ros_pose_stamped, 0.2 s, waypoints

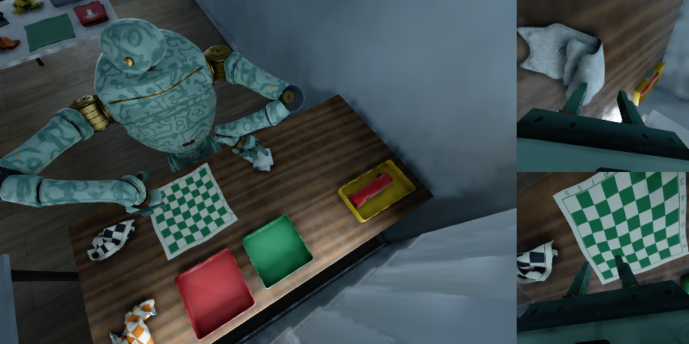R 413 -219 150, 0 1 -100, 18 98 1, 44. L 376 258 83, 40 56 -72, 43 58 69, 55. Base. Camera 814 -3 1005, -37 21 -91, 50 87 0
right_pose: {position: {x: 0.4129, y: -0.2194, z: 0.1496}, orientation: {x: -0.088, y: -0.996, z: -0.004, w: 0.002}}
right_gripper: {position: 0.0435}
left_pose: {position: {x: 0.3756, y: 0.2584, z: 0.0826}, orientation: {x: 0.287, y: 0.882, z: 0.356, w: 0.113}}
left_gripper: {position: 0.0547}
base: {forward: 0.0000, left: 0.0000, turn_left: 0.000}

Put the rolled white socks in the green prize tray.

right_pose: {position: {x: 0.4126, y: -0.2202, z: 0.1492}, orientation: {x: -0.088, y: -0.996, z: -0.004, w: 0.002}}
right_gripper: {position: 0.0432}
left_pose: {position: {x: 0.3904, y: 0.2726, z: 0.0837}, orientation: {x: 0.295, y: 0.906, z: 0.290, w: 0.093}}
base: {forward: -0.0001, left: -0.0002, turn_left: 0.000}
